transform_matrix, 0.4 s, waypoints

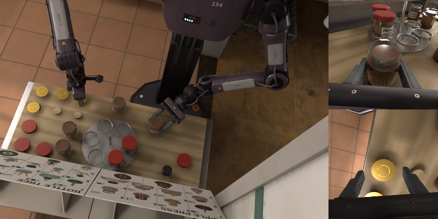R 335 -414 934, 0 0 -100, 94 34 0, 73. L 394 -73 927, 72 -61 -34, -65 -76 0, 57. Base. Camera 953 -112 2227, -44 4 -90, -17 98 13
right matrix: -0.340 0.940 -0.002 0.335 0.940 0.340 0.003 -0.414 0.004 -0.001 -1.000 0.934; gripper: 0.073
left matrix: 0.260 -0.646 0.717 0.394 -0.218 -0.763 -0.608 -0.073 0.941 0.002 -0.339 0.927; gripper: 0.057
base: 0.000 0.000 0.000

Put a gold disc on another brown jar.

right matrix: -0.341 0.940 -0.001 0.336 0.940 0.341 0.003 -0.413 0.003 0.000 -1.000 0.919
left matrix: 0.259 -0.646 0.718 0.394 -0.218 -0.763 -0.608 -0.073 0.941 0.001 -0.339 0.927; gripper: 0.044
